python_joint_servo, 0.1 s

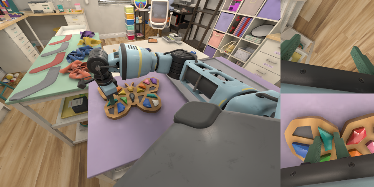R joints 111 36 -77 97 -99 97 -24, 542 -177 37, 0 0 -100, 99 -11 0, 28. L joints 15 126 40 110 128 -94 39, 414 336 286, 0 0 -100, 0 100 0, 110. Torso joints 328. Base. Head -43 46. Camera 198 -55 430, 51 -47 -72, -68 -73 0
right.servo_j([1.936, 0.626, -1.344, 1.686, -1.720, 1.698, -0.426])
right.gripper.move(0.028)
left.servo_j([0.263, 2.200, 0.699, 1.915, 2.240, -1.635, 0.683])
left.gripper.move(0.110)
torso.move(0.328)
base.move(0.000, 0.000, 0.000)
head.move(-0.749, 0.800)

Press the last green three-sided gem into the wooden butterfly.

right.servo_j([1.943, 0.625, -1.341, 1.687, -1.714, 1.706, -0.424])
right.gripper.move(0.038)
head.move(-0.747, 0.800)
